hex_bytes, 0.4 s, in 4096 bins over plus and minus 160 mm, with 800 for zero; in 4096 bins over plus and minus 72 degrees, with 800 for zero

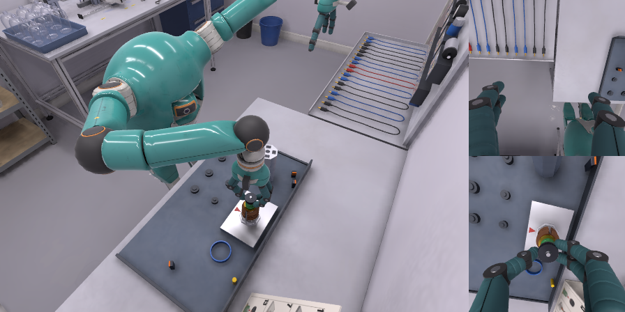R 28 598 372, 1 100 0, 95 -1 -30, 22, tips 0 -20 145, 12 20 146, -12 20 146. L 287 427 905, 0 100 0, -55 0 -83, 126, tips 0 75 145, 12 -74 147, -12 -74 147. Base. Camera 728, -2 76 65, 100 2 0

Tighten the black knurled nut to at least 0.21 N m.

8128018048037F8D5BF08800800800800800800800800800800800800800800800000800800800800800800800800800800800800
